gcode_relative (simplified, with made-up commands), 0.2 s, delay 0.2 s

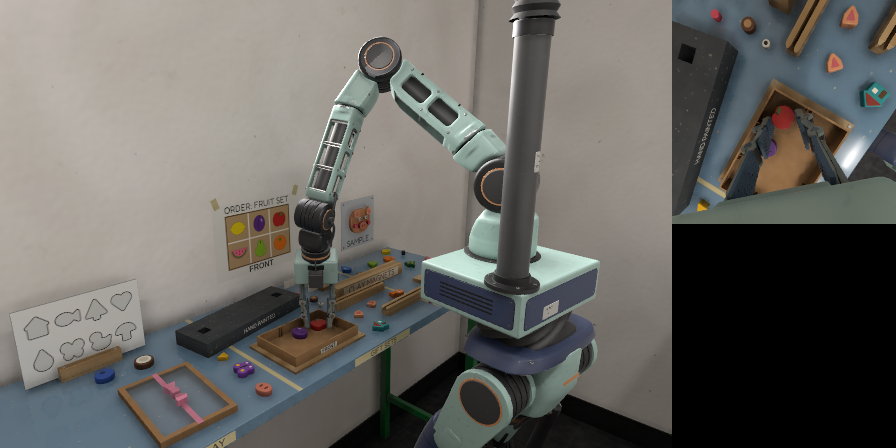R 351 241 833, 21 -15 -96, -60 -80 -1, 40. Base. Camera -496 819 1333, 77 -58 -25, -60 -80 -1

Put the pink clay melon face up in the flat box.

G91 G1 X-0.2 Y0.1 Z4.3 A0.0 B0.0 C0.0 S42.8
